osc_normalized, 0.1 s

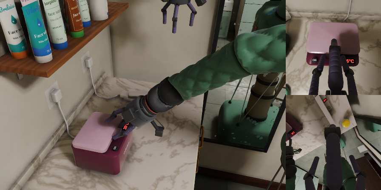R 596 -280 364, 0 0 -100, 0 -100 0, 102. L 726 60 137, 71 0 -70, 35 -87 35, 52. Camera 489 608 677, 21 -79 -57, -97 -26 0

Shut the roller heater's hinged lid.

[0.000, 0.000, 0.000, 0.000, 0.000, 0.000, -1.00, -0.001, 0.000, -0.007, 0.000, 0.000, 0.000, 0.04]
